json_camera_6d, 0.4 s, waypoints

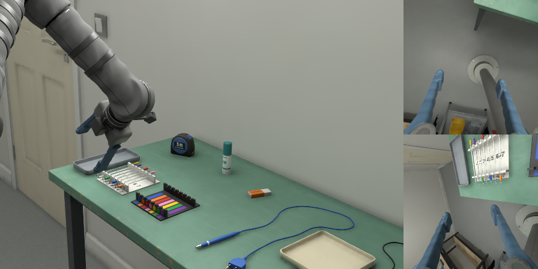R -275 34 1342, -50 45 74, 45 86 -22, 94. L -590 -54 1283, -3 94 34, 72 26 -65, 124. Camera 645, 3 -94 -34
{"right": {"position": [-0.275, 0.034, 1.342], "rotation": [0.741, -0.221, 0.634, 0.450, 0.865, -0.224], "gripper": 0.094}, "left": {"position": [-0.590, -0.054, 1.283], "rotation": [0.698, -0.227, 0.679, 0.716, 0.259, -0.649], "gripper": 0.124}}

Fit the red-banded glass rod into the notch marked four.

{"right": {"position": [-0.275, 0.032, 1.339], "rotation": [0.737, -0.217, 0.640, 0.448, 0.865, -0.224], "gripper": 0.094}, "left": {"position": [-0.589, -0.054, 1.283], "rotation": [0.698, -0.227, 0.679, 0.716, 0.260, -0.648], "gripper": 0.124}}
